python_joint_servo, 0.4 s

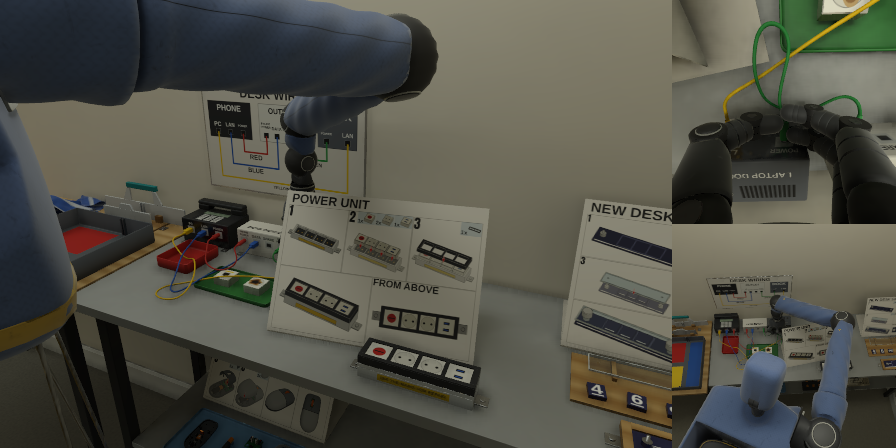R joints 85 -3 -110 79 -69 -2 62, 729 217 41, 3 1 -100, -35 94 0, 0, tips 0 -13 160, 15 5 160, -15 14 161. Torso joints 806. Base. Camera 109 -700 593, 57 73 -38, 79 -62 0
arm.servo_j([1.491, -0.044, -1.928, 1.376, -1.198, -0.043, 1.077])
arm.gripper.move(0.000)
arm.move_thumb(0.000, -0.013, 0.160)
arm.move_index(0.015, 0.005, 0.160)
arm.move_middle(-0.015, 0.014, 0.161)
torso.move(0.806)
base.move(0.000, 0.000, 0.000)

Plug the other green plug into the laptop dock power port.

arm.servo_j([1.491, -0.048, -1.928, 1.360, -1.198, -0.038, 1.069])
arm.gripper.move(0.001)
arm.move_thumb(0.000, 0.002, 0.150)
arm.move_index(0.015, -0.005, 0.153)
arm.move_middle(-0.015, 0.002, 0.154)
